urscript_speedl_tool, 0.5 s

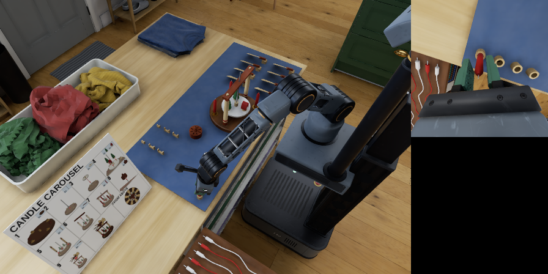R -17 994 489, -24 97 1, 5 0 100, 26. Base. Camera 1083, 0 81 59, 100 0 0

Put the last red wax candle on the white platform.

speedl(in_tool([0.000, 0.000, 0.000, 0.00, 0.00, 0.00]), a=5)
rq_move(255)
set_base([0.000, 0.000, 0.000])
